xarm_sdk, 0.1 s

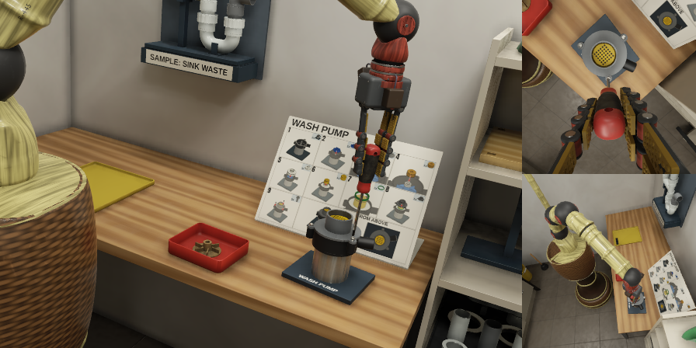R 451 -565 302, -1 1 -100, 67 -74 -1, 30. Base. Camera -635 -738 666, 88 32 -36, 38 -92 11
arm.set_servo_cartesian([451.1, -565.2, 301.9, -179.5, 0.1, 42.4])
arm.set_gripper_position(196)
base.move(0.0, 0.0, 0.0)

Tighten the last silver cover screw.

arm.set_servo_cartesian([452.1, -565.1, 301.8, -179.5, -0.5, 72.4])
arm.set_gripper_position(136)
